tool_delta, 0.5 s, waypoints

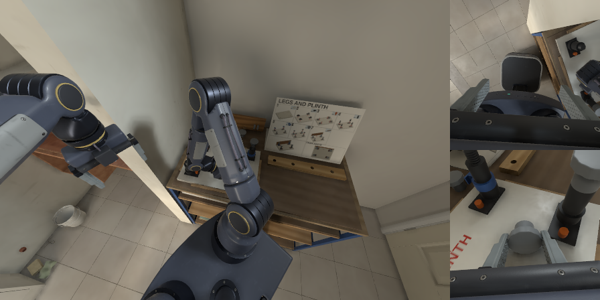R 40 674 392, 74 65 17, 23 0 -97, 49. L -284 361 213, 0 100 0, 69 0 73, 110. Base. Head -46 52. Camera 727, 0 79 61, 100 0 0

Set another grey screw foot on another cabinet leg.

R528498470500499499494 L500500500500500500500 B500500500 E500500
